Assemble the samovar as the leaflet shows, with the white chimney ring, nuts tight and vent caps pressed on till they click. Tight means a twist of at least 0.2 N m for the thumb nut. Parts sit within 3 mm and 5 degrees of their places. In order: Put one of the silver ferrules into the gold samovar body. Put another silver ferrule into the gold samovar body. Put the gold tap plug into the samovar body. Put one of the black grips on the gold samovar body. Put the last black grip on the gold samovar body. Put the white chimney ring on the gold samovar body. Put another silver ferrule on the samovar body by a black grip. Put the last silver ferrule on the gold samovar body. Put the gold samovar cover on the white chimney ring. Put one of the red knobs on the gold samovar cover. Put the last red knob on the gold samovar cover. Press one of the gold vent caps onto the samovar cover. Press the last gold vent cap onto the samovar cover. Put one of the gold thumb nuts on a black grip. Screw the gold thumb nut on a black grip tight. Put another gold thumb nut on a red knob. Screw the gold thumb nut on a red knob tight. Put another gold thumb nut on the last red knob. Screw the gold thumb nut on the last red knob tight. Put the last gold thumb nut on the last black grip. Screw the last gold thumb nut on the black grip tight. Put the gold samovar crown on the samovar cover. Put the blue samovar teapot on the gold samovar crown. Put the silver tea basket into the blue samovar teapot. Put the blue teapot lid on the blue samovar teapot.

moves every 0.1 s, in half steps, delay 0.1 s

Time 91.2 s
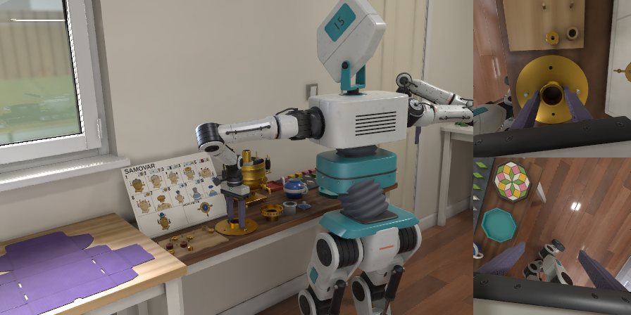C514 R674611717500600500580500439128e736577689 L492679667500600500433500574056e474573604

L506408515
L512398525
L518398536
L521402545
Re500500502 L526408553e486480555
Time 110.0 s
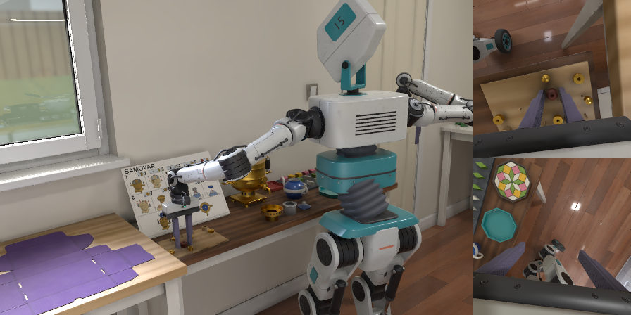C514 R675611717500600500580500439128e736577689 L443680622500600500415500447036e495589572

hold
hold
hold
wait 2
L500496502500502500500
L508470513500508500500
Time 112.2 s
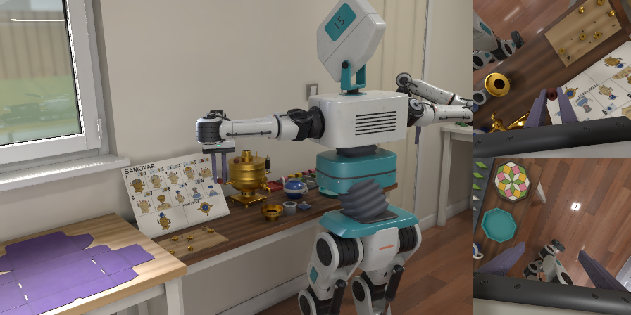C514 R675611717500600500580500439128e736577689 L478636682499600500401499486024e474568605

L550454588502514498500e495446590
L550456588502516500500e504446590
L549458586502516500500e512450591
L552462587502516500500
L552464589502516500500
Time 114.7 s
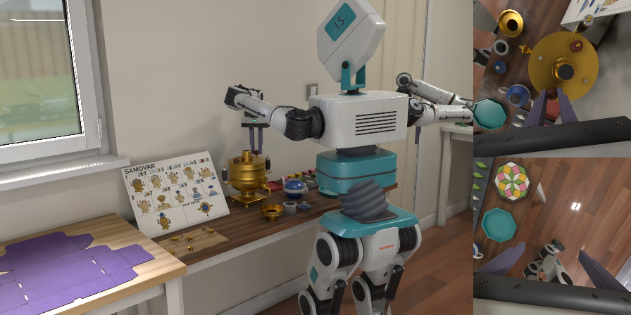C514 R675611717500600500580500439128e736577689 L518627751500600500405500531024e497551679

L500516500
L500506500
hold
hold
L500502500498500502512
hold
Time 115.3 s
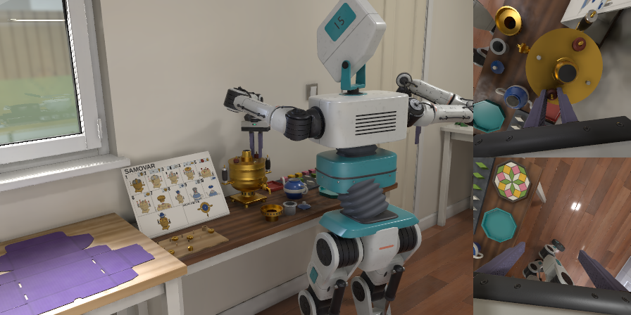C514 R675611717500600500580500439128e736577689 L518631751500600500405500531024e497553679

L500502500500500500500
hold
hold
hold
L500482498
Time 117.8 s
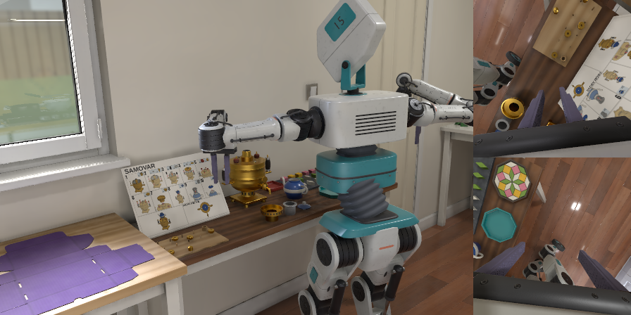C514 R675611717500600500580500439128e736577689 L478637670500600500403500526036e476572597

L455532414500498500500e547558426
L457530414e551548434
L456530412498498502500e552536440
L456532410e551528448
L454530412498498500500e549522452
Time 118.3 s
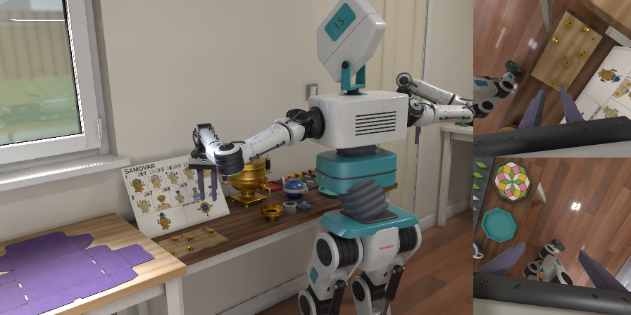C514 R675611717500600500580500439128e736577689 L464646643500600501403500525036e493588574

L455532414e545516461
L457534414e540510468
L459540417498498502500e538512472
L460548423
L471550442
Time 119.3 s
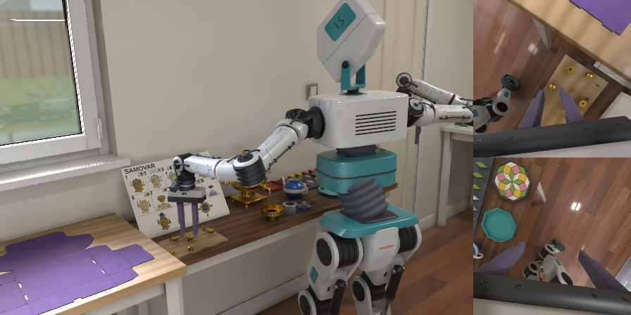C514 R675611717500600500580500439128e736577689 L450665615500600500403500523036e505592564

hold
hold
L500520500500500500492e502510502
L500542500e503516504
L500550500e499514506
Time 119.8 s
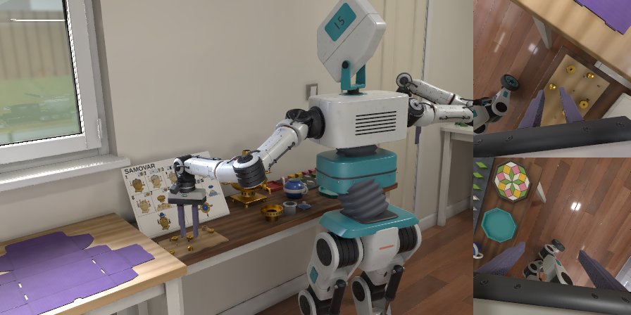C514 R675611717500600500580500439128e736577689 L450669615500600500403500523028e505593565

L500548500
L500542500
L500534500
L500520500
hold
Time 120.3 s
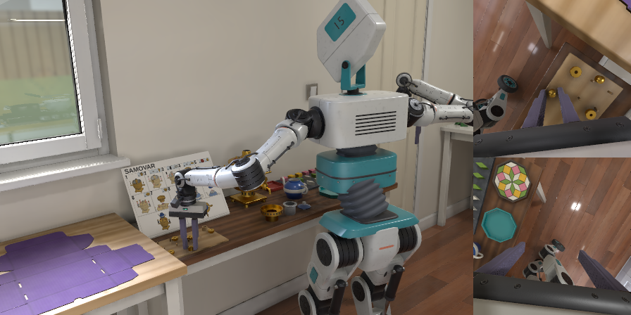C514 R675611717500600500580500439128e736577689 L450680615500600500403500523028e504595566

hold
hold
L500500500500500500472
hold
hold
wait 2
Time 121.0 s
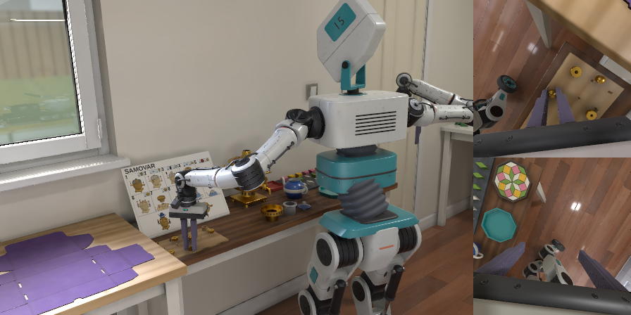C514 R675611717500600500580500439128e736577689 L450680615500600500403500523017e504595566

hold
L500494502
L506470511
L516446526500498500500e500494498
L530440548500496500500e494498503
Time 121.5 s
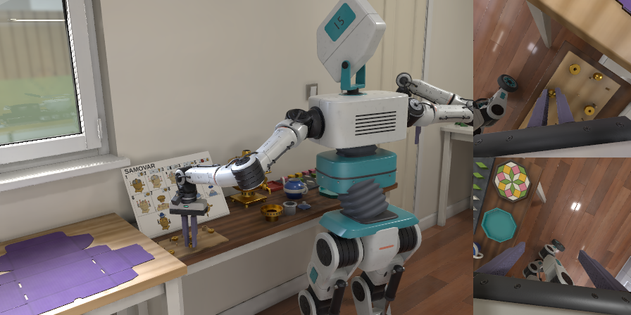C514 R675611717500600500580500439128e736577689 L451675617500600500403500522017e504594566

L539446569500496500500e482496513
L544452578500496498500e471492521
L547456582e464490528
L549458584500498498500e459490535
L547460584500496500500e453482539
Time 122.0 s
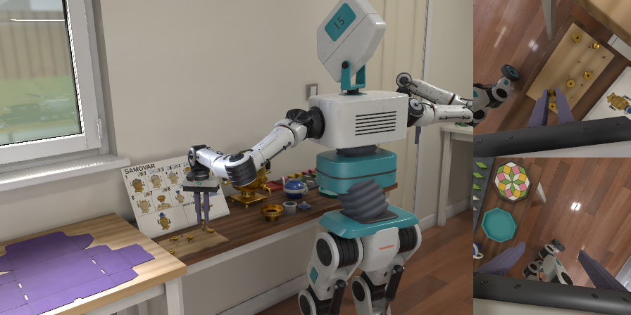C514 R675611717500600500580500439128e736577690 L463661637499600500402500519017e499593570

L547460584e446460545
L547460584502498498500e443442549
L549460584502496498500e444442559
L549460584502496498500
L547460584
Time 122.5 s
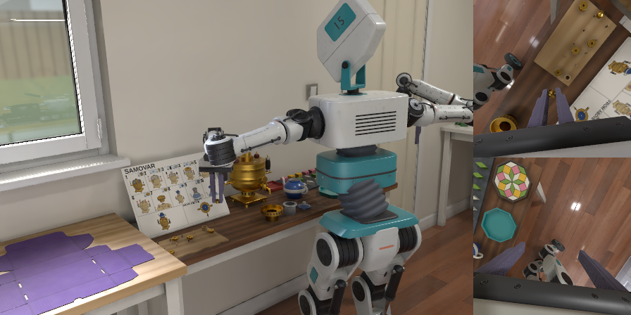C514 R675611717500600500580500439128e736577689 L477649663499600499401499516017e481578588

L547460584502496500500
L547460584
L547460584502498498500
L547460584500496498500
L547460584
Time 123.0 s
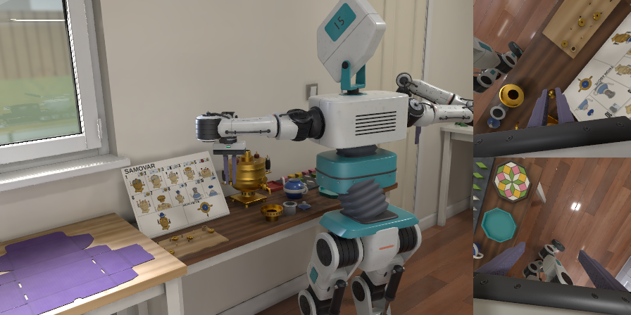C514 R675611717500600500580500439128e736577690 L489638684500600500401500513017e473567608

L547460584502496500500
L547460584
L547460584502498500500
L547460584502496500500
L549462584
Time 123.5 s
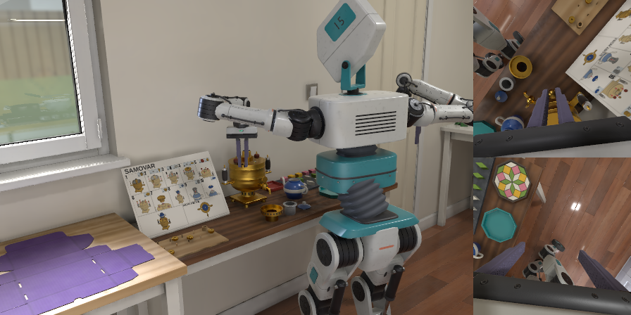C514 R675611717500600500580500439128e736577690 L504626709499600500400500509017e475552641

L547468584502498500500
L545480582500496500500e539476583
L541494573e540482575
L525512545502498500500
L509526517
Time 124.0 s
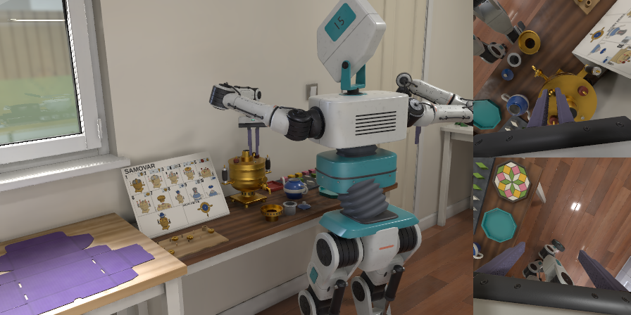C514 R675611718500600500580500439128e736577690 L515622729500600499400500506017e485547661

L500522502502498500500
hold
hold
hold
L498508500
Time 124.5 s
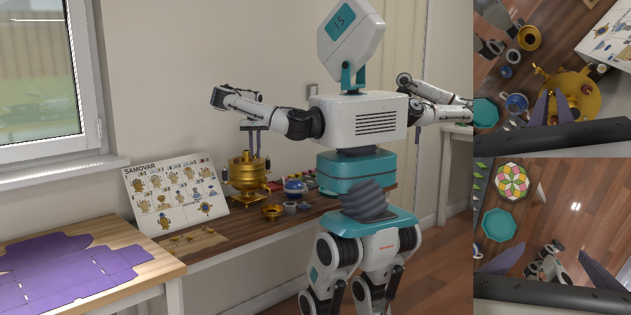C514 R675611717500600500580500439128e736577689 L516625729500600500400500505017e484548662

L498516500
L498520500
L498518500
L500512500
hold
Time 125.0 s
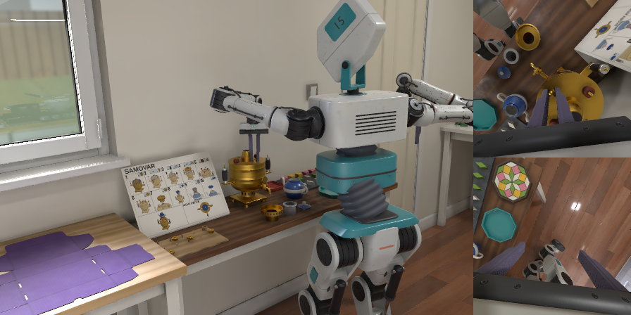C514 R675611717500600500580500439128e736577689 L515630729500600500400500505017e484550662

hold
hold
L500506500
L500512500
L500514500
L500516500
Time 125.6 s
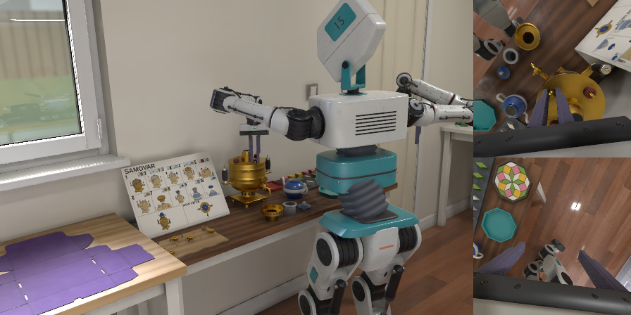C514 R675611717500600500580501439128e736577689 L515631729500600500400500505017e484551662

L500520500
L500522500
L500524500
L500522500
L500516500
L500510500
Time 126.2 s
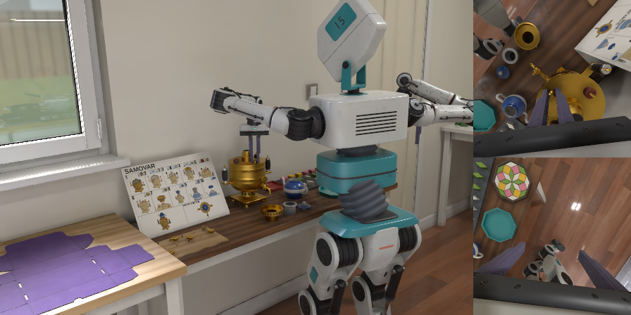C514 R675611717500600500580501439128e736577689 L515631729499600500400499505017e484551662

L500504500
L500500500
L500498500
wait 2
L500498500500500500511
hold
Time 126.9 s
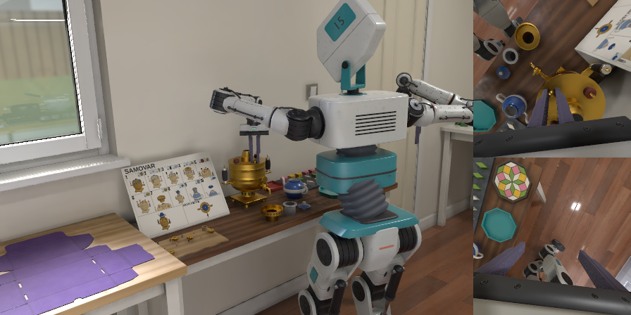C514 R675611717500600500580500439128e736577689 L515631729500600500400500506017e484551662

hold
L500500500
L495490495500496500500
L488472486500492500500
L473468466500484500500e484484460
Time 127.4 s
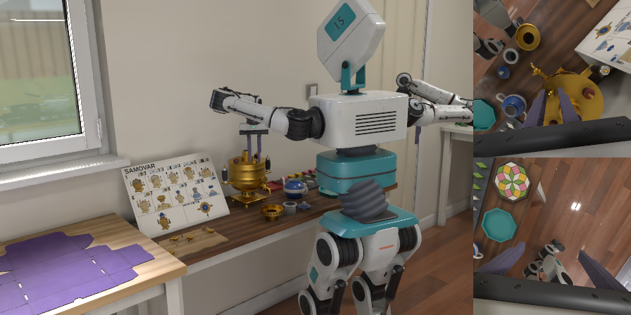C514 R675611717500600500580500439128e736577689 L514629728499600500400499503028e484551662

L455484442500474498500e472492435
L441500428500470498500
L436512423500472500500
L435516421498474500500
L435518421498472500500
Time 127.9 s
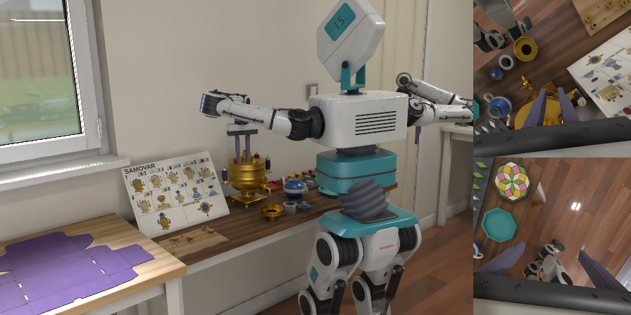C514 R675611717500600500580500439128e736577689 L498627709500600501403500477028e474553637

L433520421498468500500
L433520421498468500500
L435518421498468500500
L435518421498468500500
L435520421498468500500
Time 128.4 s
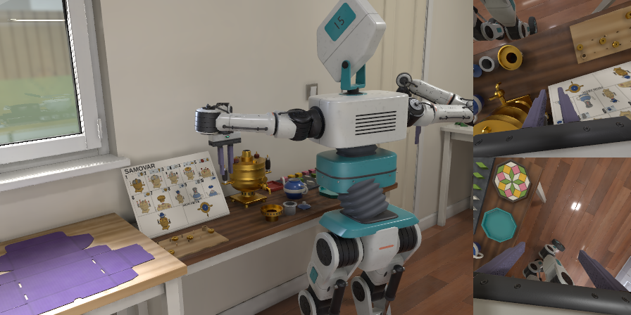C514 R675611717500600500580501439128e736577689 L482632689500600500413501451028e472562617

L435520421500470502500
L435520421500470502500
L433520421498468500500e527542435
L433520421498468500500e526542443
L436518423498468500500e527536449
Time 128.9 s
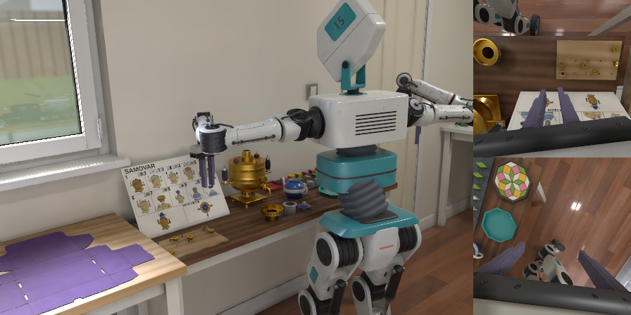C514 R675611717500600500580501439128e736577689 L463638667501600501432501427028e478574595

L435518421498468502500e528532455
L433520421498468502500e527528462
L433520421498468500500e523522468
L433518421498468500500e520520475
L435520421498470502500
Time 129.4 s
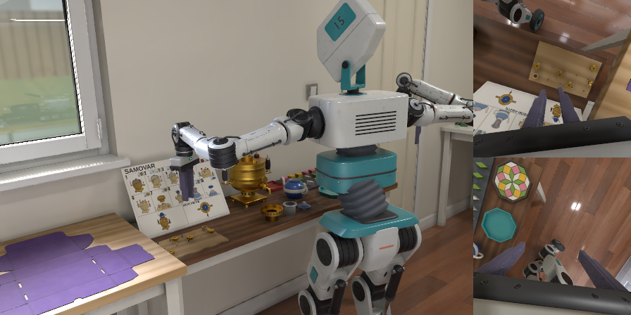C514 R675611717500600500580500439128e736577689 L443644643501600500460501408028e486584581

L436522423500472502500
L436526423500470502500
L436534427498468502500
L444546436498472500500e500502502
L456558448498478502500e497508507
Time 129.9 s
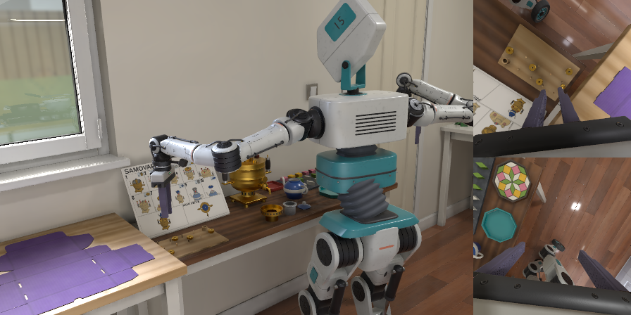C514 R675611717500600500580501439128e736577689 L428651623501600500485500401028e488585579

L471562466498486502500e497506507
L486556486500494502500e495504507
L493538497500498502500e499504504
L498516500
hold
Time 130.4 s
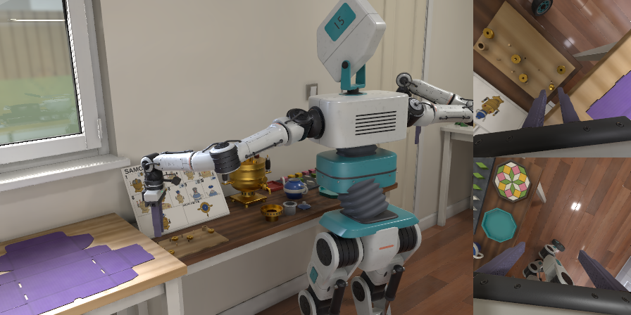C514 R675611717500600500580500439128e736577689 L422665617500600500495500400028e487586581

hold
hold
L496518501500484500500
L494538501500470500500
L492546503500466500500
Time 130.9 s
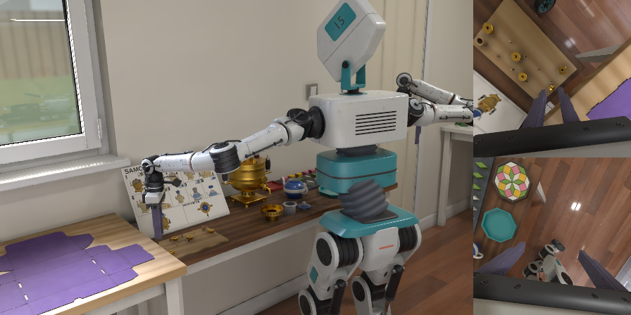C514 R675611717500600500580500439128e736577689 L422669617500600500506500400028e486586582

L494546503500470500500
L496544501500482502500
L498540498
L498524500
hold
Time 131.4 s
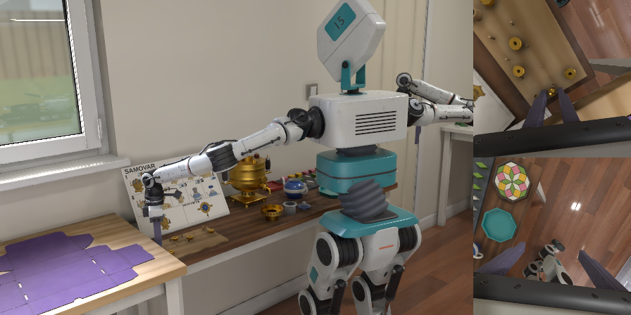C514 R675611717500600500580500439128e736577689 L421680617500600500521500402028e484586585

hold
hold
L502500500500500500472
hold
L500500500
hold
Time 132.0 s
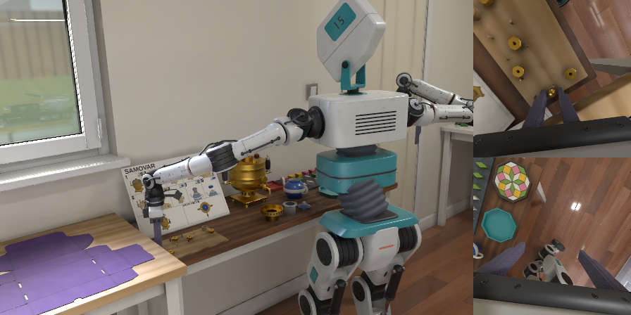C514 R675611717500600500580500439128e736577689 L421680617500600500521500402027e484587585

hold
hold
L500494502500502500500
L506472513500508500500e505502491
L516446526500514498500
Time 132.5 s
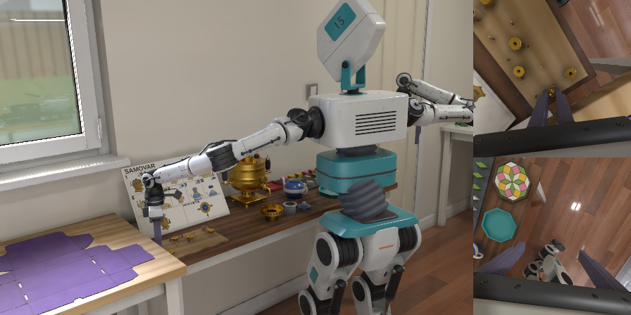C514 R675611717500600500580500439128e736577689 L421678618500600500519500402017e484586585

L529438546500516498500
L539442569500516500500
L545448580500514500500
L545452582500512498500
L545456582500514498500
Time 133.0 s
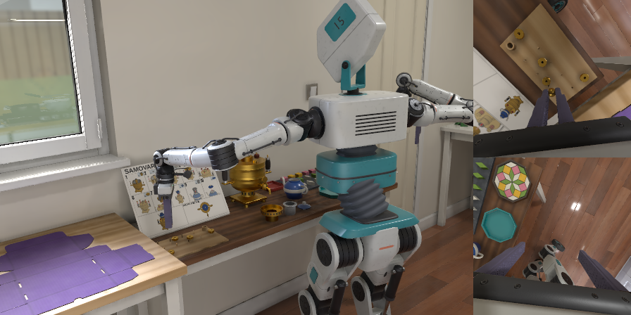C514 R675611717500600500580500439128e736577690 L432661637499600500504500400017e484583584

L545456586500516498500e478464528
L547458586502516498500e477460532
L549458586502516498500e477470538
L547456584500516498500
L545456584500516500500
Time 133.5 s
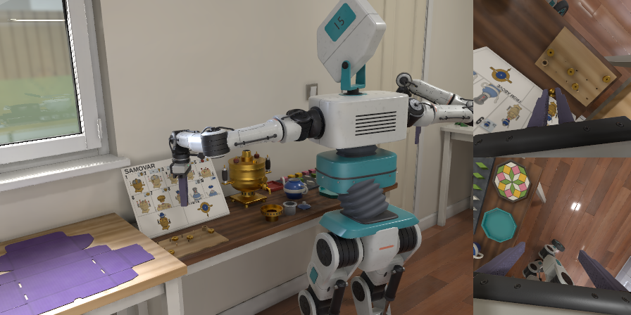C514 R675611717500600500580500439128e736577690 L445649661500600499488499401017e478574594

L545458586502516500500
L547458584502516500500
L547458584500516498500
L545458584500514498500
L545458586502514500500e491454574
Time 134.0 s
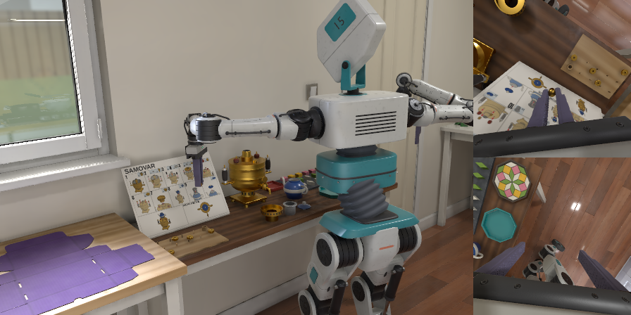C514 R675611717500600500580500439128e736577690 L456638682500600499475499403017e473567607

L547462586502516500500e495458576
L546462588502516500500e500464581
L547466586500516500500e506464582
L548466588500516500500
L548470588502516500500
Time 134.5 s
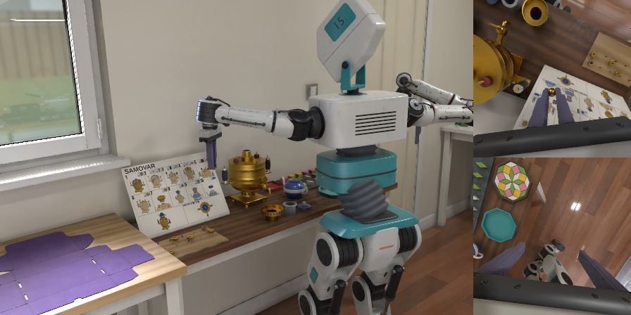C514 R675611717500600500580500439128e736577690 L471627709500600499459499409017e474554634

L548474590502518500500
L548474590502518500500
L550478590500516500500
L550480591502516502500e542486589
L550484591502516502500e550488588
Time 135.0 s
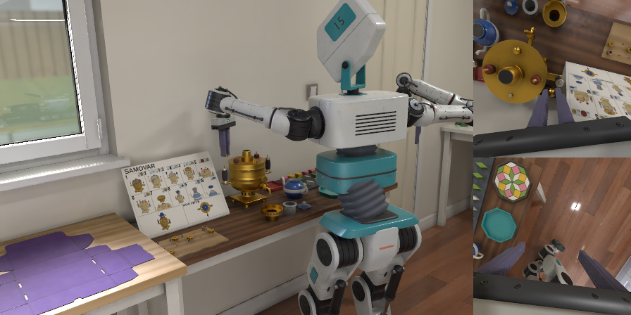C514 R675611717500600500580500439128e736577690 L483621731500600499446499416017e480550654

L548490590502514500500e556496587
L545502586502516500500
L540514575502518500500
L523526547502514502500
L509532519502510502500
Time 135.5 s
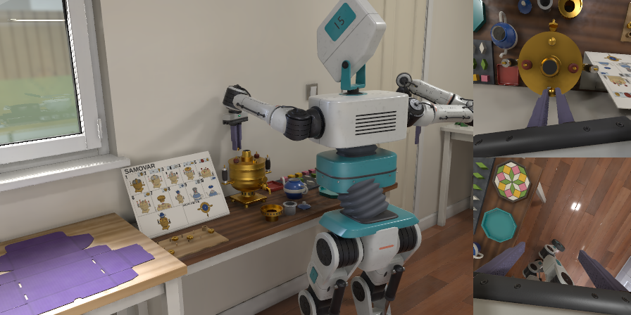C514 R675611717500600500580500439128e736577689 L496621754501600499434500425017e496551678

L498522502
hold
hold
hold
L500508498
L500516498
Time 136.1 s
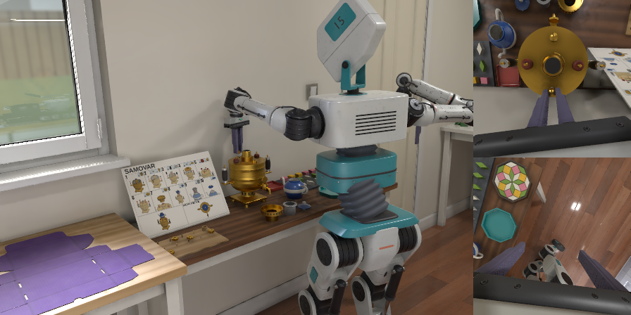C514 R675611717500600500580500439128e736577689 L496625755500600500431500427017e497554680

L500520500
L500520500
hold
L500504500
hold
